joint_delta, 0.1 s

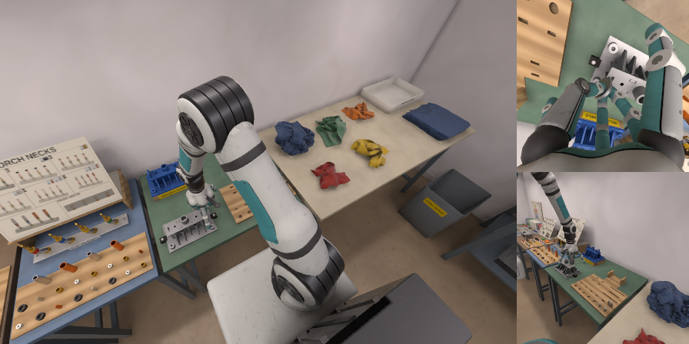R joints -18 36 116 0 28 -43, 505 141 930, 0 0 -100, 49 87 0, 0, tips 0 -4 144, 89 -29 145, 5 6 146, -6 6 147, -89 -29 145. Torso joints 793. Base. Camera 9 152 1733, 54 -30 -79, -48 -88 0

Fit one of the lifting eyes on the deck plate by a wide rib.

R441506463499531470515t500521484i500500500m486482483r515482483l500500500 B500500500
